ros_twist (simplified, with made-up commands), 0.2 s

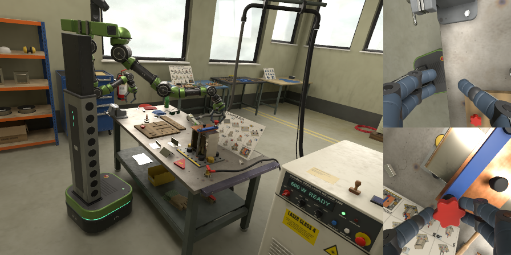R 518 -793 1035, -1 0 -100, -45 90 0, 33, tips 0 -26 145, 12 24 146, -12 25 146. L 444 160 972, -26 13 -96, 85 -43 -29, 30, tips 0 24 146, 12 -23 147, -12 -23 147. Base. Camera -952 -1634 1617, 75 55 -36, 62 -78 10

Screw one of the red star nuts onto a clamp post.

right_twist: {linear: {x: 0.000, y: 0.001, z: -0.014}, angular: {x: 0.03, y: -0.05, z: 0.00}}
right_gripper: {position: 0.018}
right_thumb: {thumb_x: 0.000, thumb_y: 0.000, thumb_z: 0.000}
right_index: {index_x: 0.000, index_y: 0.000, index_z: 0.000}
right_middle: {middle_x: 0.000, middle_y: 0.000, middle_z: 0.000}
left_twist: {linear: {x: 0.000, y: 0.000, z: 0.000}, angular: {x: 0.00, y: 0.00, z: 0.00}}
left_gripper: {position: 0.030}
left_thumb: {thumb_x: 0.000, thumb_y: 0.000, thumb_z: 0.000}
left_index: {index_x: 0.000, index_y: 0.000, index_z: 0.000}
left_middle: {middle_x: 0.000, middle_y: 0.000, middle_z: 0.000}
cmd_vel: {linear: {x: 0.000, y: 0.000}, angular: {z: 0.00}}
